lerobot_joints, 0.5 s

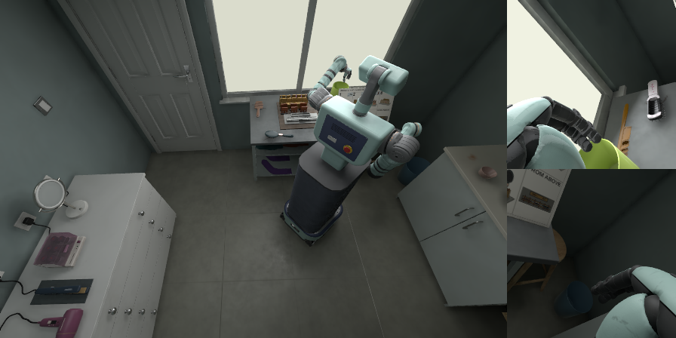R joints 13 -6 -1 127 34 -122 42, 424 -186 946, 0 0 -100, 100 0 0, 81, tips 13 -10 103, 18 89 104, 3 90 105. L joints 40 38 8 81 68 -95 32, 605 387 1036, 10 -13 -99, -100 -1 -10, 34, tips 13 -16 105, 18 -62 105, 4 -63 105. Torso joints 313. Base. Camera -863 -279 1996, 35 45 -82, 75 -66 -4
{"right_j1.pos": 12.8, "right_j2.pos": -6.2, "right_j3.pos": -1.0, "right_j4.pos": 126.8, "right_j5.pos": 33.9, "right_j6.pos": -122.0, "right_j7.pos": 41.9, "right_grip.pos": 100, "right_thumb_x.pos": 12.6, "right_thumb_y.pos": -10.3, "right_thumb_z.pos": 103.3, "right_index_x.pos": 17.8, "right_index_y.pos": 89.0, "right_index_z.pos": 104.3, "right_middle_x.pos": 3.4, "right_middle_y.pos": 89.6, "right_middle_z.pos": 105.3, "left_j1.pos": 40.1, "left_j2.pos": 37.8, "left_j3.pos": 7.9, "left_j4.pos": 81.0, "left_j5.pos": 68.0, "left_j6.pos": -95.1, "left_j7.pos": 31.9, "left_grip.pos": 42, "left_thumb_x.pos": 12.9, "left_thumb_y.pos": -16.0, "left_thumb_z.pos": 104.5, "left_index_x.pos": 17.6, "left_index_y.pos": -62.2, "left_index_z.pos": 105.4, "left_middle_x.pos": 3.5, "left_middle_y.pos": -63.0, "left_middle_z.pos": 105.1, "t1.pos": 312.7, "forward.pos": 0.0, "left.pos": 0.0, "turn_left.pos": 0.0}

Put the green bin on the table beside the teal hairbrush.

{"right_j1.pos": 12.7, "right_j2.pos": -6.2, "right_j3.pos": -1.0, "right_j4.pos": 126.8, "right_j5.pos": 33.9, "right_j6.pos": -122.0, "right_j7.pos": 41.9, "right_grip.pos": 100, "right_thumb_x.pos": 12.6, "right_thumb_y.pos": -10.3, "right_thumb_z.pos": 103.3, "right_index_x.pos": 17.8, "right_index_y.pos": 89.0, "right_index_z.pos": 104.3, "right_middle_x.pos": 3.4, "right_middle_y.pos": 89.6, "right_middle_z.pos": 105.3, "left_j1.pos": 40.5, "left_j2.pos": 36.9, "left_j3.pos": 6.8, "left_j4.pos": 60.0, "left_j5.pos": 54.5, "left_j6.pos": -67.8, "left_j7.pos": 10.1, "left_grip.pos": 37, "left_thumb_x.pos": 12.2, "left_thumb_y.pos": -17.5, "left_thumb_z.pos": 104.7, "left_index_x.pos": 17.7, "left_index_y.pos": -60.8, "left_index_z.pos": 106.0, "left_middle_x.pos": 3.6, "left_middle_y.pos": -60.8, "left_middle_z.pos": 105.1, "t1.pos": 312.7, "forward.pos": 0.0, "left.pos": 0.0, "turn_left.pos": 0.0}
